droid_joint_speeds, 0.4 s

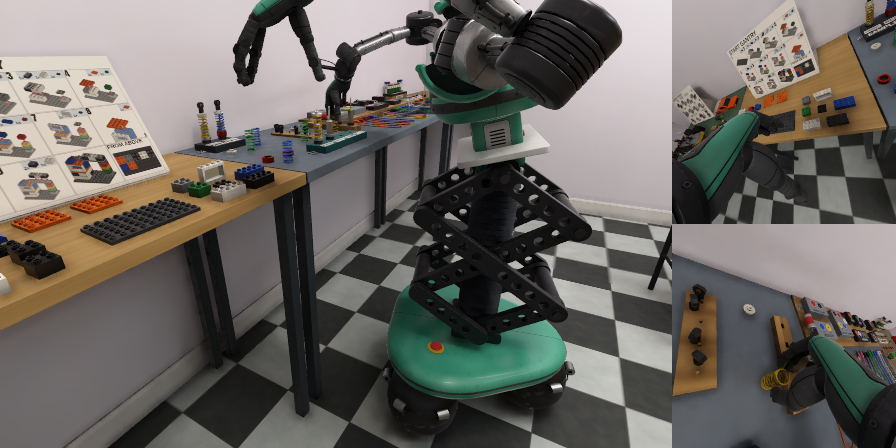R joints 136 58 -125 124 66 -90 116, 503 -266 857, 0 0 -100, 62 -78 0, 32, tips 15 23 125, 23 70 126, 6 70 125, -10 40 66, -21 39 59. L joints 120 114 -68 130 92 -89 27, 362 431 1021, -1 -1 -100, -98 -19 1, 96, tips 15 12 123, 21 -106 124, 4 -106 125, -13 -107 122, -28 -104 102. Torso joints 148. Base. Camera 90 1010 1042, 28 -87 -41, -95 -30 -3

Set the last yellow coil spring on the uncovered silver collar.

[-0.03, 0.01, 0.01, 0.01, -0.02, 0.00, 0.00, 0.79, 0.000, 0.005, 0.000, 0.000, 0.003, 0.000, 0.000, 0.002, 0.000, 0.000, 0.000, 0.000, 0.000, 0.000, 0.000, 0.00, 0.00, 0.00, 0.00, 0.00, 0.00, 0.00, 0.00, 0.000, 0.000, 0.000, 0.000, 0.000, 0.000, 0.000, 0.000, 0.000, 0.000, 0.000, 0.000, 0.000, 0.000, 0.000, 0.000, 0.000, 0.000, 0.000]
